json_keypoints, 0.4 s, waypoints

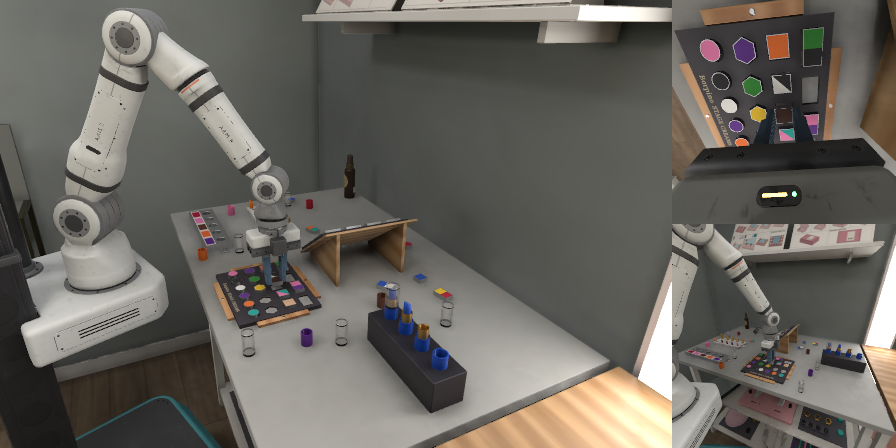R 337 -304 33, 0 0 -100, 95 -32 0, 23. Base. Camera -196 -1058 567, 63 66 -40, 72 -69 1
{"arm": {"points": [336.5, -303.8, 152.6, 316.3, -297.1, 32.5, 357.3, -310.8, 32.6]}, "base": [0.0, 0.0, 0.000]}

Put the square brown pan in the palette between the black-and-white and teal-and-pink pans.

{"arm": {"points": [337.1, -305.1, 145.2, 318.7, -299.0, 25.1, 356.1, -311.5, 25.2]}, "base": [0.0, 0.0, -0.001]}
